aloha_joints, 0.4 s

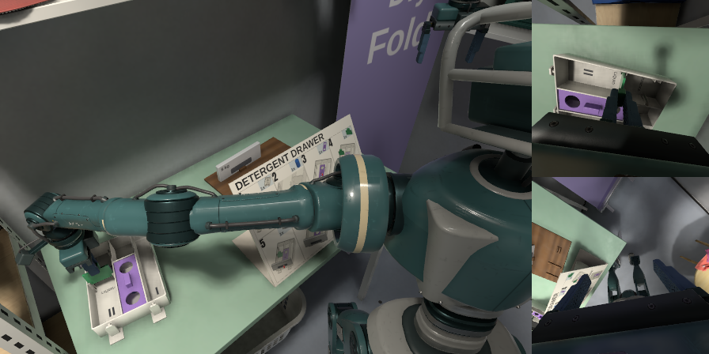R joints 144 4 -126 60 -31 99 -138, 467 -45 413, 0 0 -100, 0 -100 0, 110. L joints 59 113 -98 42 126 -76 46, 15 810 94, 0 0 -100, 84 54 0, 11. Torso joints 390. Base. Camera -355 325 761, 72 9 -69, 8 -100 -5
[1.027, 1.971, -1.713, 0.740, 2.206, -1.321, 0.810, 0.10, 2.510, 0.073, -2.191, 1.043, -0.547, 1.721, -2.405, 1.00, 0.390, 0.000, 0.000, 0.000]

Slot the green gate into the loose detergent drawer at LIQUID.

[1.053, 1.958, -1.754, 0.736, 2.214, -1.301, 0.808, 0.00, 2.510, 0.073, -2.191, 1.043, -0.547, 1.721, -2.405, 1.00, 0.390, 0.000, 0.000, 0.000]
